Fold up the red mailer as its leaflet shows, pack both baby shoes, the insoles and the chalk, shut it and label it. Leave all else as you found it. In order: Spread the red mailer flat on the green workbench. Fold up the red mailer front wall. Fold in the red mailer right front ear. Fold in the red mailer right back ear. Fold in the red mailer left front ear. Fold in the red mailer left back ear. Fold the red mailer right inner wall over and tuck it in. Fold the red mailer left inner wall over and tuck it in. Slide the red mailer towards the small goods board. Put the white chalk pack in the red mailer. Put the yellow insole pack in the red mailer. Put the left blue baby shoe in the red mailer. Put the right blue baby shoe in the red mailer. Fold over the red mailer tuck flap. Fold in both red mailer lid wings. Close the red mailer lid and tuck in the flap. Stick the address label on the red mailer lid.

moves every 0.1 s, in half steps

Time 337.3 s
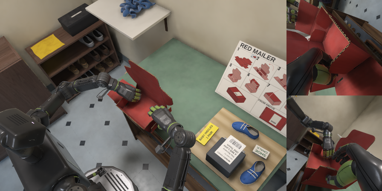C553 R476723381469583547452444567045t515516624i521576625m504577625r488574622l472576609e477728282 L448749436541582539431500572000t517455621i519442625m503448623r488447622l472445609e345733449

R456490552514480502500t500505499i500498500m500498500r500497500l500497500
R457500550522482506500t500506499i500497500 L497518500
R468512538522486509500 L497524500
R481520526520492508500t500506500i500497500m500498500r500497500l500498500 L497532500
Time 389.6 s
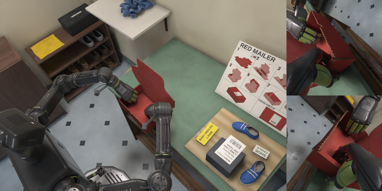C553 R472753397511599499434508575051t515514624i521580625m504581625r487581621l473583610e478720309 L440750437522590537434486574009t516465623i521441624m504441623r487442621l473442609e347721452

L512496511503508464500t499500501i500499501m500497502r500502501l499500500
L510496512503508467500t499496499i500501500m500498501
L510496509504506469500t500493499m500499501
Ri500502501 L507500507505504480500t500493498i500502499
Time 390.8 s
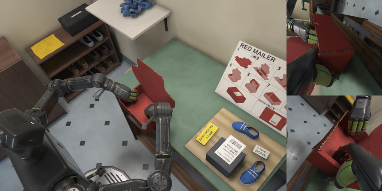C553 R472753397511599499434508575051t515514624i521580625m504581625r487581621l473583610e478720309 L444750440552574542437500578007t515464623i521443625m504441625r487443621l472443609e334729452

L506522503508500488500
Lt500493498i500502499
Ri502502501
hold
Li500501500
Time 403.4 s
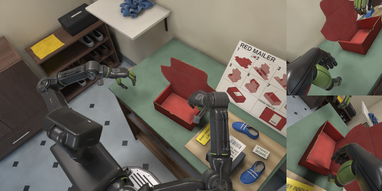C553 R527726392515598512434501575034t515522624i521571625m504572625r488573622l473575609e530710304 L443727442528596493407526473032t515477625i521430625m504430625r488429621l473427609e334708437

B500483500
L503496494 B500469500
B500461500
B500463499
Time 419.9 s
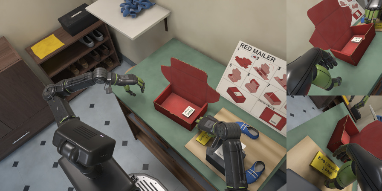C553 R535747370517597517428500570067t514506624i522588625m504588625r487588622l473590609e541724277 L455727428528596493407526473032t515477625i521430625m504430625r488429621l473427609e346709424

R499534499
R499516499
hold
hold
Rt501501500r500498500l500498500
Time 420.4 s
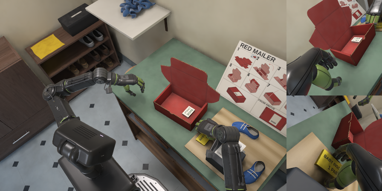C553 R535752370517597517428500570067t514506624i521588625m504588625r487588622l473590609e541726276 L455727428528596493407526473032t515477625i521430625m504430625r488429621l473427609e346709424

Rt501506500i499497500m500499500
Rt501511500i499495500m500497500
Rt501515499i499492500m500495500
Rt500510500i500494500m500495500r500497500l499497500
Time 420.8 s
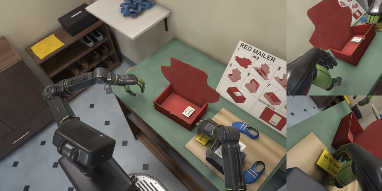C553 R535752370517597517428500570053t516516624i520583625m504585625r487586622l473588609e541726276 L455727428528596493407526473032t515477625i521430625m504430625r488429621l473427609e346709424

Rt499495500i501499500m500498500
Rt499496500m500496500r500495500l500495500
Rt499495500i500498500m500497500r500496500
Rt500502500i500495500m500495500r500495500l500495500
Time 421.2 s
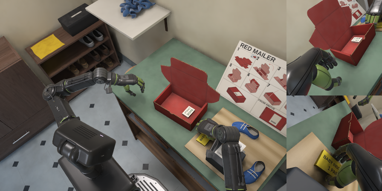C553 R535752370517597517428500570052t515514624i521582625m504581625r487581622l473583609e541726276 L455727428528596493407526473032t515477625i521430625m504430625r488429621l473427609e346709424

Rt500504500i500497500m500500499r500496500
Rt501510499i500496499m500499499
Rt501514498i500494499m500497499r500496500l500497500
Rt501513498i500492499l500497500
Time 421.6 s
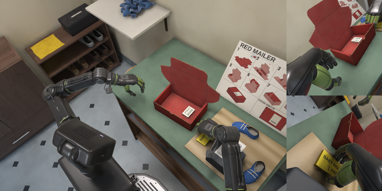C553 R535752370517597517428500570046t515518624i521579625m504580625r487577622l472579609e541726276 L455727428528596493407526473032t515477625i521430625m504430625r488429621l473427609e346709424

Rt500512498i500491499m500495500r500496500l500497500
Rt500512498i500490499l500498500
Rm500495499l500498500
R500494497t501513498m500495499
R500470497
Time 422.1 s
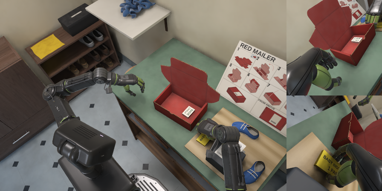C553 R535751370517597517428500570045t515518624i521578625m504579625r487574622l473575609e541726276 L455727428528596493407526473032t515477625i521430625m504430625r488429621l473427609e346709424

R500442497
R499416499
R499408499
R499438499
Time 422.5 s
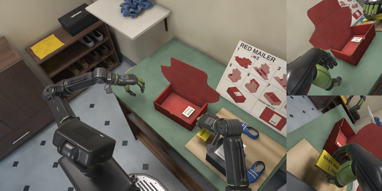C553 R535738370517597517428500570045t515518624i521578625m504579625r487573622l473575609e542719279 L455727428528596493407526473032t515477625i521430625m504430625r488429621l473427609e346709424

hold
hold
hold
hold
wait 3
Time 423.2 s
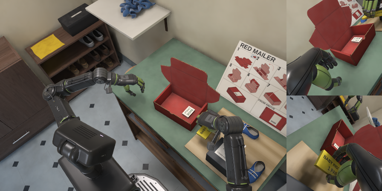C553 R535733370517597517428500570045t515518624i521578625m504579625r487573622l473575609e542718280 L455727428528596493407526473032t515477625i521430625m504430625r488429621l473427609e346709424

R511482521501496499500
R515468543503492500500
R484476562501494501500e494476560
R451492569
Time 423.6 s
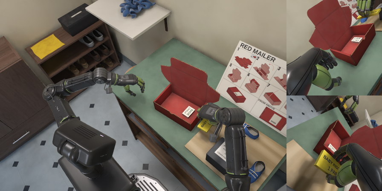C553 R535729379516597518426499567045t515518624i521578625m504579625r487573622l473575609e541714289 L455727428528596493407526473032t515477625i521430625m504430625r488429621l473427609e346708424

R432500571499498499500
R428500567
R428500567
R428500567503500500500
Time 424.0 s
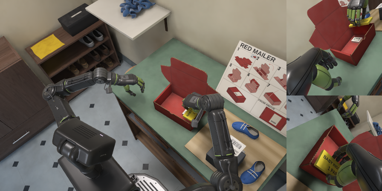C553 R520730395516597517425501566045t515518624i521578625m504579625r487573622l473575609e537713305 L455727429528596493407526473032t515477625i521430625m504430625r488429621l473427609e346708424

R427500566
R427500566
R429500565501498501500e465484562
R435506562
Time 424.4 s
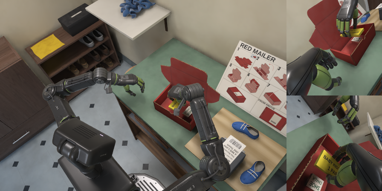C553 R506730408516597518425500566045t515518624i521578625m504579625r487573622l473575609e530711319 L455727428528596493407526473032t515477625i521430625m504430625r488429621l473427609e346709424

R458530546
R483558528
R499576513
R503576503
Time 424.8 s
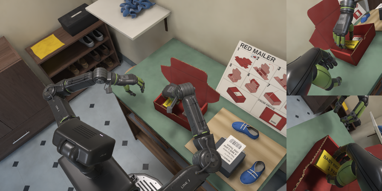C553 R498742418516597518425500566045t515518624i521578625m504579625r487573622l473575609e526716325 L455727428528596493407526473032t515477625i521430625m504430625r488429621l473427609e346709424

R501564499
R500548497
R500524497
hold
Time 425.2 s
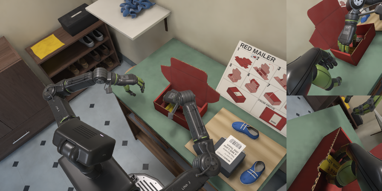C553 R498753418515597518424500566045t515518624i521578625m504579625r487573622l473575609e526723323 L455727428528596493407526473032t515477625i521430625m504430625r488429621l473427609e346709424

R500498497
hold
Rt501512498i499494499
Rt501510499i499495500
Rt501507499i499496500m500497500
Rt500502500i500498500m500499500
Rt500499500i501501500m500501500r500501500l500501500
Rt500497500i501503500m500503500r500504500l500504500
Rt500497500m500503500
hold
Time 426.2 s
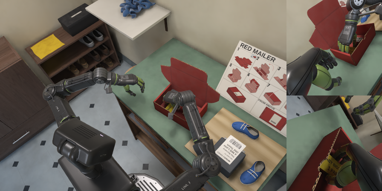C553 R498753418515597518424500566051t515515624i522581625m504581625r487576622l473578609e526723323 L455727428528596493407526473032t515477625i521430625m504430625r488429621l473427609e346709424

Rm500499500
Ri500501500
Rt500496500i500503500m500501500r500506500l500506500
Rr500507500l500505500
hold
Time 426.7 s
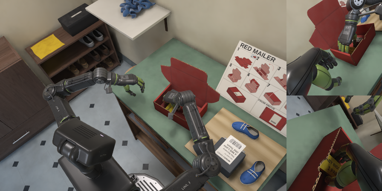C553 R498753418515597518424500566057t515511624i522584625m504582625r487583622l473584609e526723323 L455727428528596493407526473032t515477624i521430625m504430625r488429621l473427609e346709424

R500498497m500501500l500503500
R500492497i499500500m500501500
R500456497
R500416497
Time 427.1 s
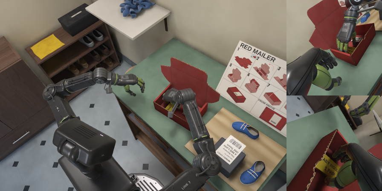C553 R498747418515597519424499566058t515510624i521584625m504583625r487584622l473586609e526721324 L455727428528596493407526473032t515477625i521430625m504430625r488429621l473427609e346709424

R503398494e499440513
R509406484e506442500
R532436459500502503500
R554470435502502504500t500499500
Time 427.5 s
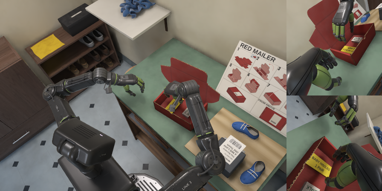C553 R503730412515597519425499566058t515510624i521584625m504583625r487584622l473586609e528711322 L455727429528596493407526473032t515477624i521430625m504430625r488429621l473427609e346709424

R564486423502504504500
R566490419500504506500
R563490422500502506500
R562492421502502504500m500501500r500501500
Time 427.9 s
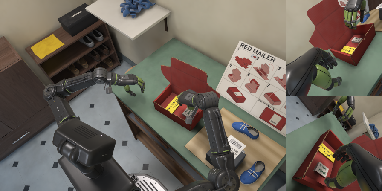C553 R517728395511597520427495568059t515510624i521584625m504583625r487584622l473586609e537714306 L455727428528596493407526473032t515477625i521430625m504430625r488429621l473427609e346709424

R563492422502502504500e525506422
R563492422500502506500i500501500l500501500
R563490422500504506500
R564492421500504506500t500499500
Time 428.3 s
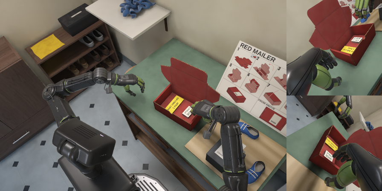C553 R530727380508598520428492569059t515510624i521584625m504584625r487585622l473587609e541716290 L455727428528596493407526473032t515477625i521430625m504430625r488429621l473427609e346708424

R563492419500504506500
R561494418500504506500m500501500r500501500
R559498418502504507500
R557498417502504507500t500499500i500501500m500501500e498500434
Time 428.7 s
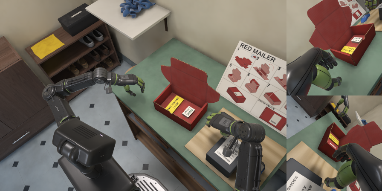C553 R545726360503598522431486571061t515509624i521585625m504585625r487585622l473587609e542718275 L455727428528596493407526473032t515477625i521430625m504430625r488429621l473427609e346708424

R556500415502504507500e496498434
R554500417503506508500m500501500r500501500l500501500e493502439
R554504417502506510500e490504445
R554502417500504508500t500499500i500501500e491498454
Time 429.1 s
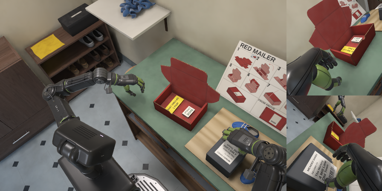C553 R557727342498597524435480574062t515508624i521585625m504586625r487586622l473589609e541718261 L455727428528596493407526473032t515477624i521430625m504430625r488429621l473427609e346708424

R553502416500504508500e491492457
R554502414502506510500m500501500r500501500l500501500
R554502414503506508500
R550502421502504507500
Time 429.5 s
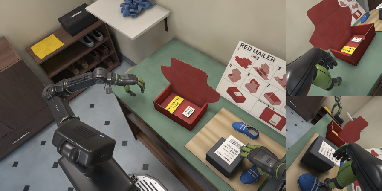C553 R569728323492596526440474576063t515508624i521586625m504586625r487587622l473590609e538717252 L455727428528596493407526473032t515477625i521430625m504430625r488429621l473427609e346708424

R530500452
hold
hold
hold
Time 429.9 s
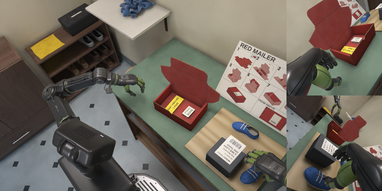C553 R571728320491596526440474576064t515508624i521586625m504587625r487587622l473590609e538716251 L455727428528596493407526473032t515477625i521430625m504430625r488429621l473427609e346708424

hold
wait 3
R499498501
hold
hold
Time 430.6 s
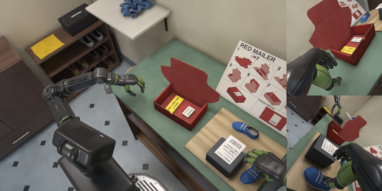C553 R571728320491596526440474576064t515508624i521586625m504587625r487587622l473590609e538716251 L455727428528596493407526473032t515477625i521430625m504430625r488429621l473427609e346708424

hold
R503532500494500497500i500499500m500499500r500499500l500499500
R504568501490498493500
R501582501493498493500l500499500
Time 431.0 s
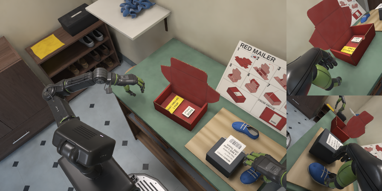C553 R572737320494598521439480577063t515508624i521585625m504586625r487586622l473588609e538718251 L455727428528596493407526473032t515477625i521430625m504430625r488429621l473427609e346708424

R503576500
R501556499499500499500
R500536500
R497516500
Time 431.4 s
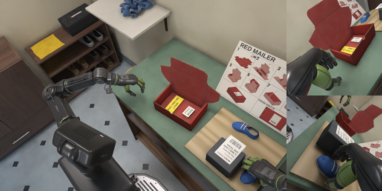C553 R572749320495598520439481577063t515507624i521585625m504586625r487586622l473588609e536723249 L455727428528596493407526473032t515477625i521430625m504430625r488429621l473427609e346708424

R497504500
hold
Rr500497500l500497500
Rt501505500i500497500m500499500
Rt500503500m500497500
Rt500506500i500497500m500498500
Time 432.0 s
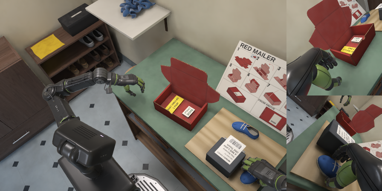C553 R572749320495598520439481577058t515510624i521583625m504585625r487584622l473585609e536723249 L455727428528596494407526473032t515477625i521430625m504430625r488429621l473427609e346708424

Rt500503500i500497500m500496500r500497500l500497500
Rt500503500i500498500m500499500
Rt501509499i500495500m500497500
Rt500502500i500498500m500499500
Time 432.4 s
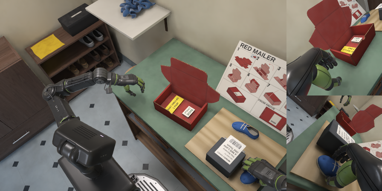C553 R572749320495598520439481577051t515515624i521580625m504582625r487581622l473582609e536723249 L455727428528596493407526473032t515477625i521430625m504430625r488429621l473427609e346708424

Rt500507500i500495500m500497500r500497500l499498500
Rt500512498i500493499m500495499r500493500l499494500
Rt501516497i500491499m500495499
hold
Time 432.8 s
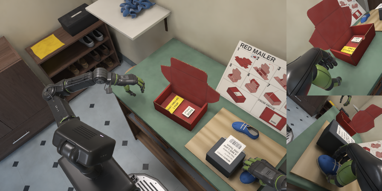C553 R572749320495598520439481577042t515520624i521578625m504577624r487575622l472577609e536723249 L455727428528596494407526473032t515477625i521430625m504430625r488429621l473427609e346708424

Rt502514497i500487498m500496500r500496500l500496500
Rm500496500r500497499
Rt501514497m500496500r500497499
Rt501515497r500497499
Rt501516497r500498500
hold
R500494500
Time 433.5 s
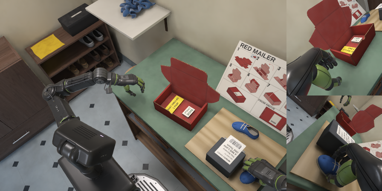C553 R572749320495598520439481577041t515520624i521577625m504575625r487574622l472573609e536723249 L455727428528596493407526473032t515477625i521430625m504430625r488429621l473427609e346708424

R500470500
R499442499e506478505
R499416499e508468510
R499408499e511466518
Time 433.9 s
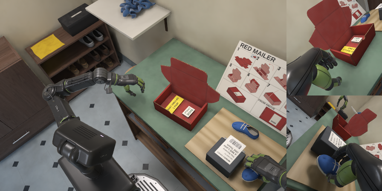C553 R572738320495598520439481577041t515520624i521577625m504575625r487573622l472573609e538719250 L455727428528596494407526473032t515477624i521430625m504430625r488429621l473427609e346708424

R497438500
R497478500
R500498500
hold
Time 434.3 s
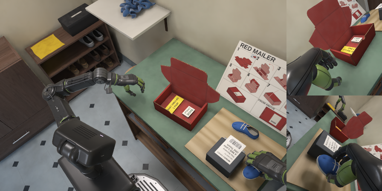C553 R572730320495598520439481577041t515520624i521577625m504575625r487573622l472573609e538716252 L455727428528596493407526473032t515477625i521430625m504430625r488429621l473427609e346708424

R497492503
R488468516500498500500
R476448532500496500500
R460462556500496500500
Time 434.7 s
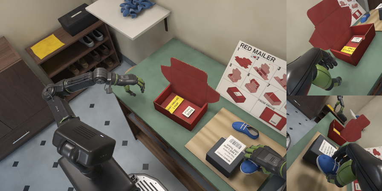C553 R569723325495598520438481576041t515520624i521577625m504575625r487573622l472573609e540714255 L455727428528596494407526473032t515477625i521430625m504430625r488429621l473427609e346708424

R447488573500494500500
R443500580500494500500
R444502582501494501500e506506535
R443502580501494501500
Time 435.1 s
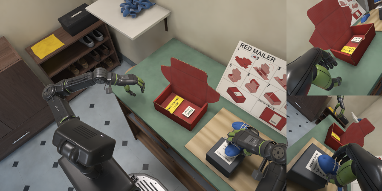C553 R556724343493598519434481573041t515520624i521577625m504575625r487573622l472573609e541716263 L455727428528596493407526473032t515477625i521430625m504430625r488429621l473427609e346708424

R443502580500492500500
R443502580501492499500
R443502580503494500500
R441502579501496501500
